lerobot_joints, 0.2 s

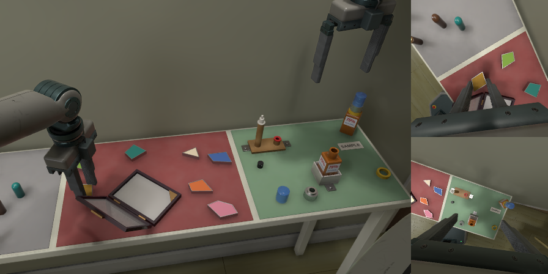R joints 124 55 -103 85 -72 106 -146, 599 -433 1050, 0 0 -100, -6 -100 0, 128. L joints 108 29 -117 86 107 -74 105, 679 188 824, -1 0 -100, 81 -59 -1, 41. Torso joints 548. Camera 85 150 1489, 67 -31 -68, -40 -92 2
{"right_j1.pos": 123.8, "right_j2.pos": 54.7, "right_j3.pos": -103.5, "right_j4.pos": 85.2, "right_j5.pos": -71.8, "right_j6.pos": 105.7, "right_j7.pos": -145.7, "right_grip.pos": 100, "left_j1.pos": 107.7, "left_j2.pos": 29.0, "left_j3.pos": -116.5, "left_j4.pos": 85.8, "left_j5.pos": 107.4, "left_j6.pos": -74.2, "left_j7.pos": 104.9, "left_grip.pos": 32, "t1.pos": 548.4}

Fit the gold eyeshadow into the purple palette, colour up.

{"right_j1.pos": 123.7, "right_j2.pos": 54.6, "right_j3.pos": -103.5, "right_j4.pos": 85.2, "right_j5.pos": -71.8, "right_j6.pos": 105.6, "right_j7.pos": -145.7, "right_grip.pos": 100, "left_j1.pos": 107.2, "left_j2.pos": 27.4, "left_j3.pos": -115.5, "left_j4.pos": 79.5, "left_j5.pos": 108.7, "left_j6.pos": -76.5, "left_j7.pos": 92.6, "left_grip.pos": 29, "t1.pos": 548.7}
